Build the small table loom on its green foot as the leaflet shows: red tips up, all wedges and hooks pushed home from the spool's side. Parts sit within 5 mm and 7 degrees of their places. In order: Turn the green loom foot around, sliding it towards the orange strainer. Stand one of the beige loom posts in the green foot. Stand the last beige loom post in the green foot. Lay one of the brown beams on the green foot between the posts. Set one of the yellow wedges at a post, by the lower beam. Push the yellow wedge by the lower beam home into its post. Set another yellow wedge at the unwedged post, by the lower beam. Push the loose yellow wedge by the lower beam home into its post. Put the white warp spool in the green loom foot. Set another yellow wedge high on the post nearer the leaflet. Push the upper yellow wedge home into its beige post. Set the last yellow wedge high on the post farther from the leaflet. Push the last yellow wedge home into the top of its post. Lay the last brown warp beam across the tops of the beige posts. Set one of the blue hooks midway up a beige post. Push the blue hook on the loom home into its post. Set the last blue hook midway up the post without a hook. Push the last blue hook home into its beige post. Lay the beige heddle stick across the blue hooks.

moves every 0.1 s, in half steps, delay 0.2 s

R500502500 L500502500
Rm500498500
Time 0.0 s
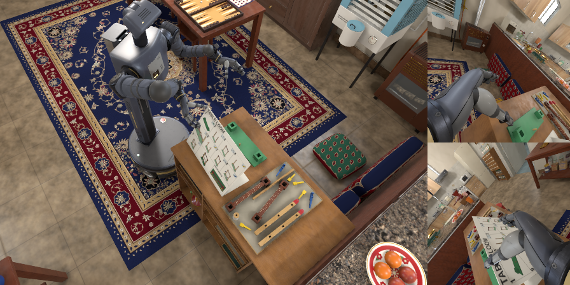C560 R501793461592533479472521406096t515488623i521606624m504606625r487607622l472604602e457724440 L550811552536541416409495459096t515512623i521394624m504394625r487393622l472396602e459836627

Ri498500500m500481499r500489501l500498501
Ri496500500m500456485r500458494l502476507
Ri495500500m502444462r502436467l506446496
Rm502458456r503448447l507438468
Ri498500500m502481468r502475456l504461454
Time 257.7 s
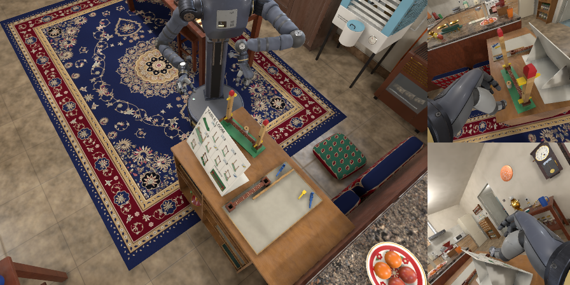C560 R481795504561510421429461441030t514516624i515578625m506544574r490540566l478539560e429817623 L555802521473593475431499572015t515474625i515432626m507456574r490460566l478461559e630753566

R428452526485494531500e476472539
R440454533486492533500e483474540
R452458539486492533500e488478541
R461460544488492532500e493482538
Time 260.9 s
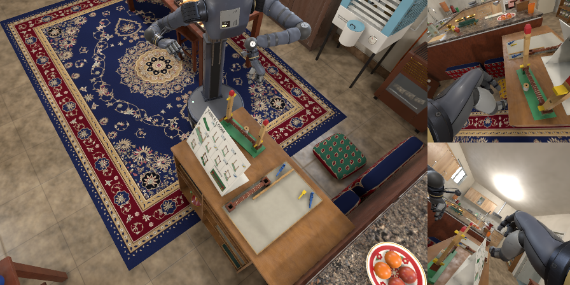C560 R472766538563557447544418463030t515516624i515578625m506544574r490540566l478539560e424801639 L577802528478593470419500559015t515474625i515432626m507456574r490460566l478461559e641753582

B500500567
B500500571
B500500575
B500500578
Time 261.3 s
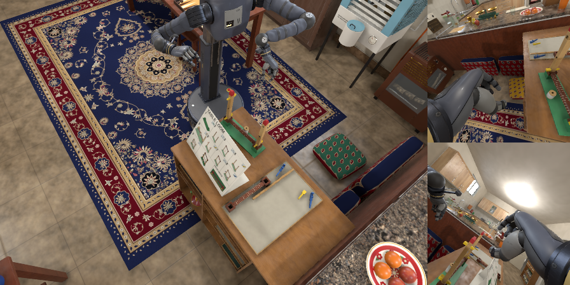C560 R494766529572557461551418473030t515516624i515578625m506544574r490540566l478539560e427801619 L599802540484593467409499541015t515474625i515432626m507456574r490460566l478461559e651753605

B500500579
B500500581
L501502502 B500500582
L501502502500498500500 B500500583
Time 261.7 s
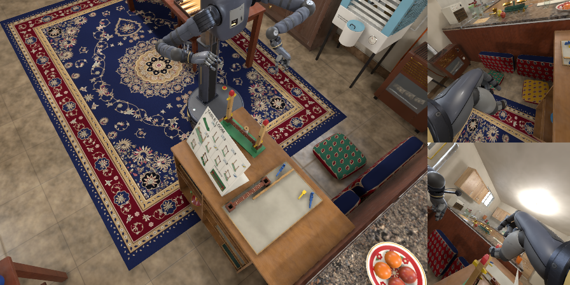C560 R523766524579557480556418486030t515516624i515578625m506544574r490540566l478539560e436801595 L622802560493593464402499518015t515474625i515432626m507456574r490460566l478461559e657753635

B500500582
B500500581
R500502500 B500500579
B500500577
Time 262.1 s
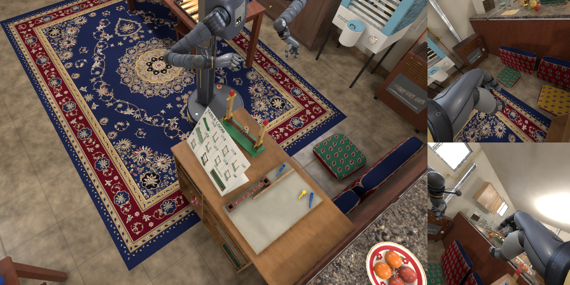C560 R553766526582557501557418501030t514516624i515578625m506544574r490540566l478539560e451801574 L640802586502593463400499492015t515474625i515432626m507456574r490460566l478461559e655753667

B500500574
B500500571
B500500567
L499502498 B500500562
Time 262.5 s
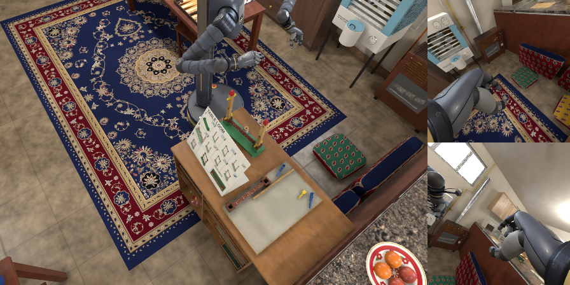C560 R580766535580557520556418514030t515516624i515578625m506544574r490540566l478539560e470801557 L651802614511593465405499469015t515474625i515432626m507456574r490460566l478461559e646753697

B500500556
B500500550
B500500545
R497504499 B500500539
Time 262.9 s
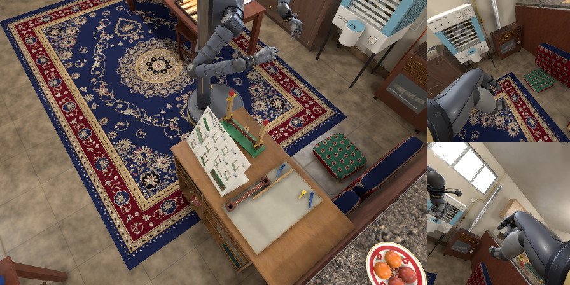C560 R600766547574557534552418524030t515516624i515578625m506544574r490540566l478539560e488801547 L654802637517593467412499452015t515474625i515432626m507456574r490460566l478461559e633753718

B500500532
L499502498 B500500525
R499502498 L499502498500502500500 B500500518
R498502496500502500500 L501502497 B500500510
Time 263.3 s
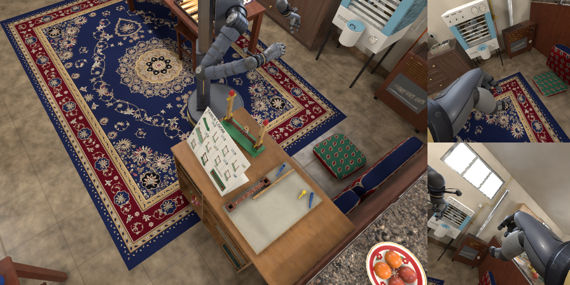C560 R610766555570557542549418530030t515516624i515578625m506544574r490540566l478539560e500801543 L654802651521593469418499442015t515474625i515432626m507456574r490460566l478461559e623753730

B501500503
B506500494
B515500483
R504504500 B526499471
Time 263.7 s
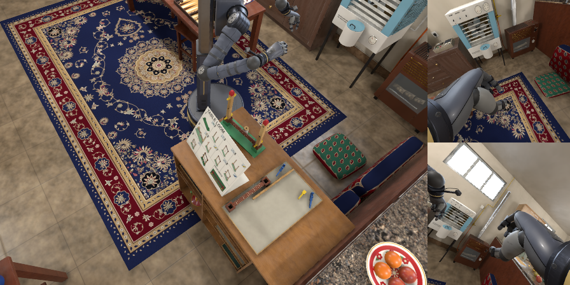C560 R612766557569557543548418531030t515516624i515578625m506544574r490540566l478539560e504801542 L654802654521593470419499441015t515474625i515432626m507456574r490460566l478461559e620753734

L507506497 B536499460
R507506497 B544498452
B551497445
B557497438
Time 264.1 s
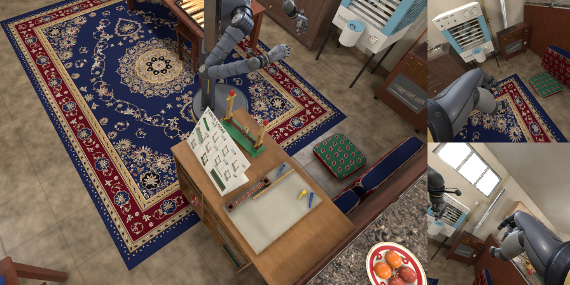C560 R616766550573557536551418526030t515516624i515578625m506544574r490540566l478539560e506801545 L667801641519593468414499449015t515474625i515432626m507456574r490460566l478461559e638753726

B562496434
B565496430
L503504497 B566496430
B565496430
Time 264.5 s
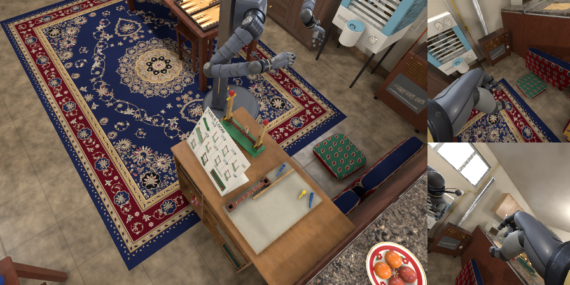C560 R621766533579557521555418515030t515516624i515578625m506544574r490540566l478539560e513801550 L690801613512593465405499467015t515474625i515432626m507456574r490460566l478461559e676753702

B564495430
B560496435
B555497443
B548497449
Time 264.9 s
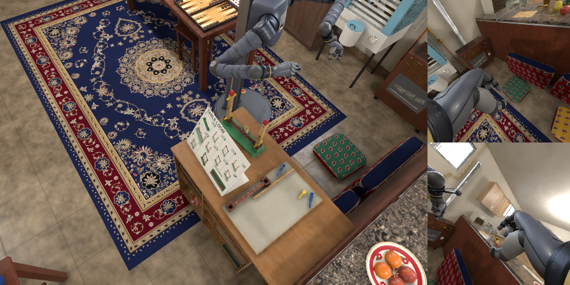C560 R624766513582557503557418503030t515516624i515578625m506544574r490540566l478539560e521801554 L708802576503593463401499489015t515474625i515432626m507456574r490460566l478461559e714753666

B541498455
B532498467
L495500504 B522499477
R497500503 B512499488
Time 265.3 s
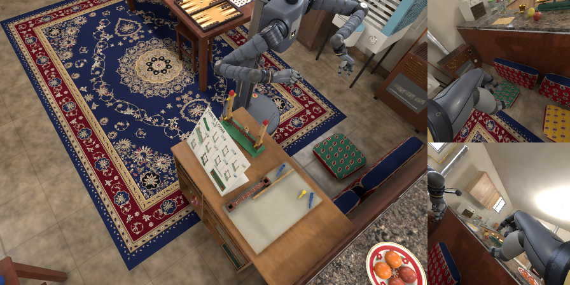C560 R624766499581557491557418494030t515516624i515578625m506544574r490540566l478539560e529801556 L717802548498593463400499504015t515474625i515432626m507456574r490460566l478461559e737753635

R498500505 L499500507 B505499494
B505499489
B511499476
L500502496 B518498464
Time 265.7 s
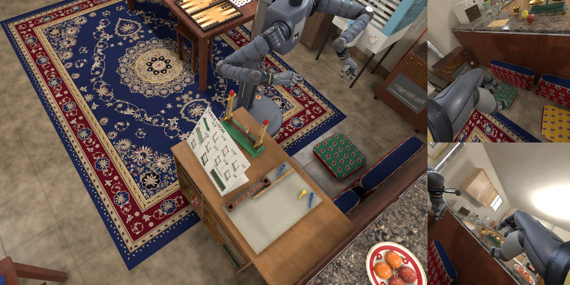C560 R623766496581557488557418492030t515516624i515578625m506544574r490540566l478539560e531801555 L718802542497593463400499507015t515474625i515432626m507456574r490460566l478461559e743753625

R503506492 L502506490 B524498456
B529498450
B532498443
R498502501 B535497435
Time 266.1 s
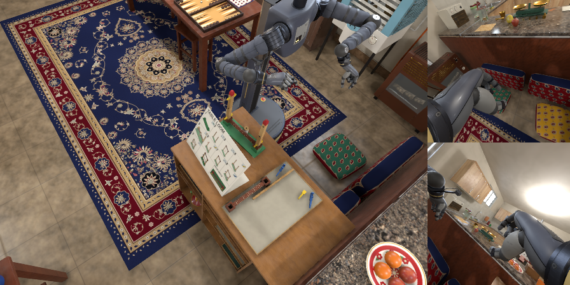C560 R614766490579557478555418485030t515516624i515578625m506544574r490540566l478539560e530801560 L714802524492593464402499520015t515474625i515432626m507456574r490460566l478461559e749753606

B538497430
L497502497 B539497428
B538497428
B537497430
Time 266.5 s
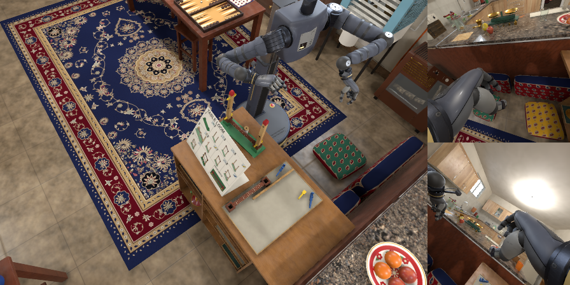C560 R599766483572557462551418474030t515516624i515578625m506544574r490540566l478539560e532801568 L704802494485593466408499540015t515474625i515432626m507456574r490460566l478461559e756753569

B536497434
B532497440
L500502500 B528498449
B523498460
